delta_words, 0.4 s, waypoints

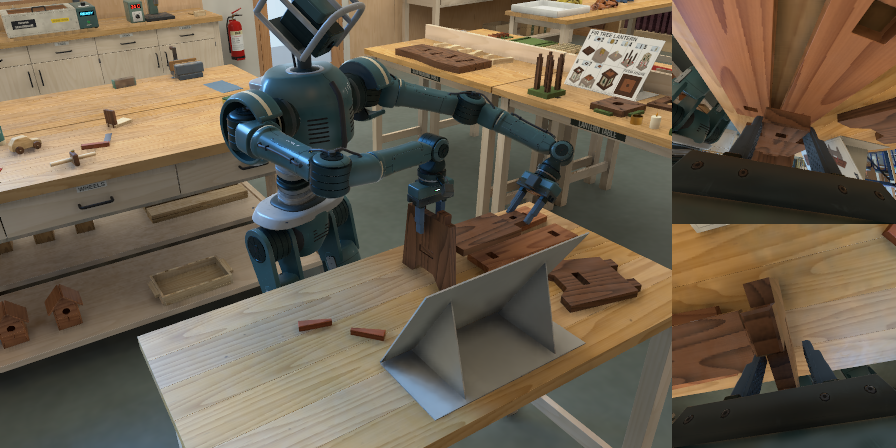R 207 717 1318, -1 100 -1, -86 -1 -52, 50. L 486 786 1484, -59 73 -34, 51 1 -86, 56. Base. Camera 1726, -2 47 88, 100 4 0

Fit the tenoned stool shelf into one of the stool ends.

R right 0 tipaway 0 close 40 L left 1 up 1 tipaway 0 close 6 B500500500
